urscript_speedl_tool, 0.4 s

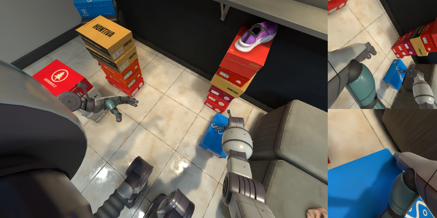R 521 991 266, -26 97 1, 96 26 -4, 119, tips 21 -44 130, 29 161 129, 6 160 132. L -158 545 240, 89 25 -39, -14 -67 -73, 119, tips 21 44 130, 30 -159 131, 6 -160 132. Base. Head 37 65. Camera 1071, 0 91 42, 100 0 0

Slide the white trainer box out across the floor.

speedl(in_tool([0.122, -0.187, 0.052, 0.00, -0.13, -0.47]), a=5) # right
rq_move(0) # right
set_thumb([0.000, 0.000, 0.000]) # right
set_index([0.003, -0.003, 0.002]) # right
set_middle([0.000, 0.000, 0.000]) # right
speedl(in_tool([0.000, 0.000, 0.000, 0.00, 0.00, 0.00]), a=5) # left
rq_move(0) # left
set_thumb([0.000, 0.000, 0.000]) # left
set_index([0.000, 0.000, 0.000]) # left
set_middle([0.000, 0.000, 0.000]) # left
set_base([0.000, 0.000, 0.000])
set_head([0.00, 0.00])
